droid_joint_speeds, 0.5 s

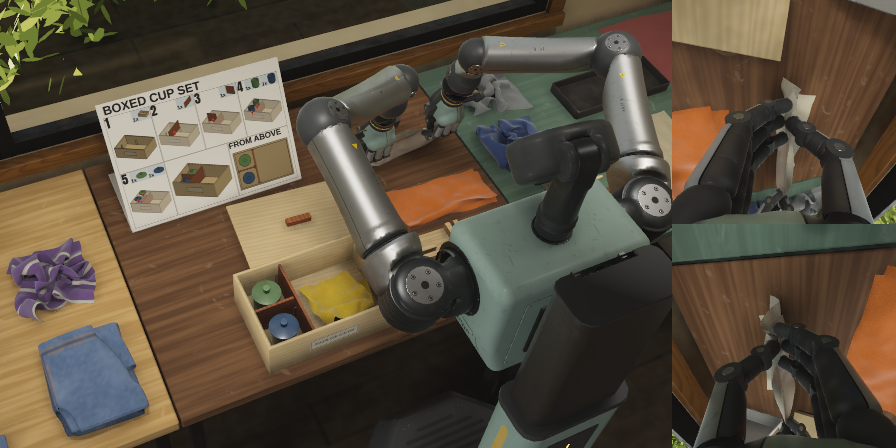R joints 108 29 -115 92 -65 1 -30, 641 -161 81, 27 2 -96, -96 -5 -27, 0, tips 0 -13 146, 23 -3 145, 0 4 148, -23 -3 146. L joints 109 8 -117 84 -64 5 -11, 631 26 83, 28 1 -96, 96 5 28, 0, tips 0 11 144, 23 0 145, 0 -6 148, -23 0 145. Torso joints 612. Base. Camera -566 753 1554, 55 -30 -78, -42 -91 5

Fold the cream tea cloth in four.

[-0.01, 0.09, -0.06, 0.26, 0.11, -0.23, 0.14, 1.00, 0.000, 0.000, 0.000, 0.000, 0.000, 0.000, 0.000, 0.000, 0.000, 0.000, 0.000, 0.000, -0.03, 0.05, -0.01, 0.25, 0.04, -0.26, 0.17, 1.00, 0.000, 0.000, 0.000, 0.000, 0.000, 0.000, 0.000, 0.000, 0.000, 0.000, 0.000, 0.000, 0.000, 0.000, 0.000, 0.000]
